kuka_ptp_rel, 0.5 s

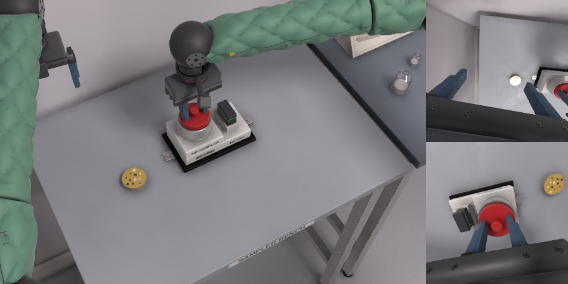R joints 102 9 -98 82 -78 85 -108, 801 180 133, 0 0 -100, 0 100 0, 35. L joints 104 50 -89 76 95 -103 -161, 901 455 263, 0 0 -100, -13 -99 0, 110. Torso joints 566. Camera 116 528 1135, 49 -28 -83, -49 -87 1

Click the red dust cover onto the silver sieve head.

R: PTP_REL {A1 2.51, A2 1.18, A3 1.96, A4 1.81, A5 1.93, A6 2.49, A7 0.90}
R: GRIP(75.3)
L: PTP_REL {A1 0.04, A2 0.05, A3 0.01, A4 0.13, A5 0.00, A6 -0.02, A7 0.07}
